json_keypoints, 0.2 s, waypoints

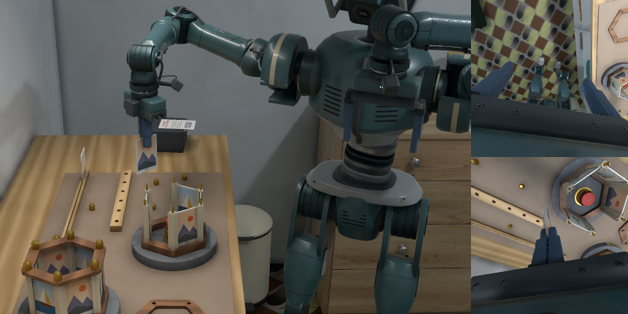R 301 -475 254, 0 0 -100, 43 90 0, 1. L 486 113 439, 0 0 -100, 0 -100 0, 110. Base. Camera 1663 298 934, -84 -33 -42, -38 93 2
{"right": {"points": [300.8, -474.9, 374.2, 296.6, -484.8, 254.2, 305.6, -466.1, 254.1]}, "left": {"points": [485.9, 113.0, 559.3, 486.1, 48.0, 439.3, 486.0, 178.0, 439.3]}, "base": [0.0, 0.0, 0.000]}

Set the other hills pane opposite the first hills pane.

{"right": {"points": [312.5, -440.1, 373.2, 307.4, -449.0, 253.2, 318.2, -432.2, 253.2]}, "left": {"points": [486.2, 113.0, 559.2, 486.4, 48.0, 439.2, 486.3, 178.0, 439.1]}, "base": [-0.2, -0.2, 0.001]}
